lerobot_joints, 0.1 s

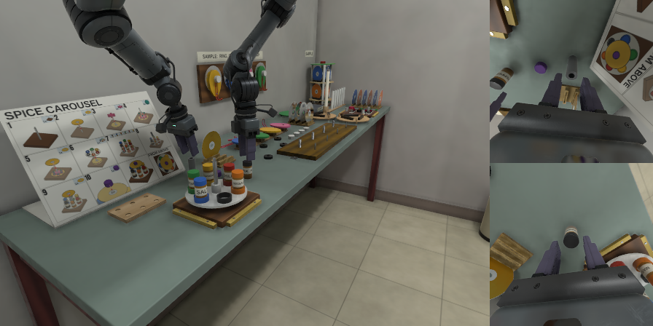R joints 67 40 -125 113 -48 -33 95, 265 -202 863, 0 0 -100, -86 50 0, 44. L joints 56 -4 -93 53 -56 -17 48, 446 -120 870, 0 -26 -96, 100 0 0, 36. Torso joints 593. Base. Camera -257 527 1164, 55 -76 -35, -81 -58 -3
{"right_j1.pos": 67.2, "right_j2.pos": 40.0, "right_j3.pos": -124.6, "right_j4.pos": 112.6, "right_j5.pos": -47.8, "right_j6.pos": -33.5, "right_j7.pos": 95.2, "right_grip.pos": 47, "left_j1.pos": 56.2, "left_j2.pos": -4.3, "left_j3.pos": -92.6, "left_j4.pos": 52.9, "left_j5.pos": -55.6, "left_j6.pos": -16.6, "left_j7.pos": 48.3, "left_grip.pos": 39, "t1.pos": 592.6, "forward.pos": 0.0, "left.pos": 0.0, "turn_left.pos": 0.0}

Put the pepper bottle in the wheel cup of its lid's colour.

{"right_j1.pos": 65.7, "right_j2.pos": 39.4, "right_j3.pos": -124.8, "right_j4.pos": 110.4, "right_j5.pos": -46.1, "right_j6.pos": -33.5, "right_j7.pos": 93.6, "right_grip.pos": 47, "left_j1.pos": 56.2, "left_j2.pos": -4.3, "left_j3.pos": -92.6, "left_j4.pos": 52.9, "left_j5.pos": -55.6, "left_j6.pos": -16.5, "left_j7.pos": 48.2, "left_grip.pos": 39, "t1.pos": 592.6, "forward.pos": 0.0, "left.pos": 0.1, "turn_left.pos": 0.0}
